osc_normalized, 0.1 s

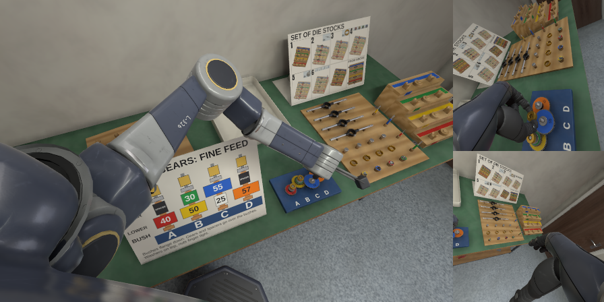R 432 -402 451, 0 0 -100, 100 0 0, 96, tips 15 -12 123, 21 106 124, 4 106 125, -13 107 122, -28 104 102. L 538 -105 103, 0 0 -100, -98 21 0, 7, tips 15 -31 124, 15 -60 126, 7 -45 63, -10 -42 56, -22 -42 51. Base. Head 24 56. Camera 100 26 740, 52 23 -83, 40 -92 0

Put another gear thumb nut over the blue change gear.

[0.000, 0.000, 0.000, 0.000, 0.000, 0.000, -1.00, 0.000, 0.000, 0.000, 0.000, 0.000, 0.000, 0.000, 0.000, 0.000, 0.000, 0.000, 0.000, 0.000, 0.000, 0.000, -0.001, -0.002, -0.043, 0.000, 0.000, 0.000, 1.00, 0.000, 0.000, 0.000, 0.000, 0.000, 0.000, 0.000, 0.000, 0.000, 0.000, 0.000, 0.000, 0.000, 0.000, 0.000, 0.000, 0.000, 0.000, 0.000, 0.000]
